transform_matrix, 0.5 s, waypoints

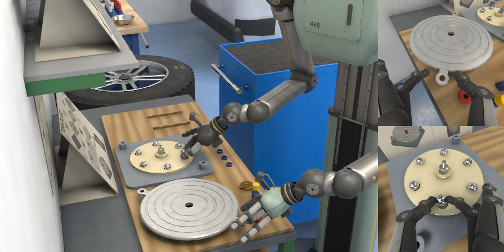R 422 -356 62, 47 -57 -67, -75 -66 4, 20, tips 0 -19 145, 23 86 142, 0 18 146, -23 78 145. L 545 46 72, 42 -69 -59, -86 -50 -4, 48, tips 0 34 145, 23 -103 128, 0 -32 146, -23 -103 128. Base. Camera 1358 812 916, -57 -69 -45, -76 65 -4
right matrix: 0.470 -0.750 0.465 0.422 -0.486 -0.660 -0.573 -0.356 0.737 0.043 -0.674 0.062; gripper: 0.020; thumb: 0.000 -0.019 0.145; index: 0.023 0.086 0.142; middle: 0.000 0.018 0.146; ring: -0.023 0.078 0.145
left matrix: 0.269 -0.865 0.424 0.545 -0.522 -0.501 -0.690 0.046 0.810 -0.036 -0.586 0.072; gripper: 0.048; thumb: 0.000 0.034 0.145; index: 0.023 -0.103 0.128; middle: 0.000 -0.032 0.146; ring: -0.023 -0.103 0.128
base: 0.000 0.000 0.000

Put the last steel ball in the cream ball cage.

right matrix: 0.474 -0.744 0.470 0.422 -0.482 -0.667 -0.568 -0.356 0.736 0.043 -0.675 0.058; gripper: 0.005; thumb: 0.000 -0.005 0.139; middle: 0.000 -0.004 0.137
left matrix: 0.269 -0.865 0.424 0.546 -0.522 -0.501 -0.690 0.045 0.809 -0.035 -0.586 0.071; thumb: 0.000 0.033 0.145; index: 0.023 -0.103 0.129; ring: -0.023 -0.103 0.129
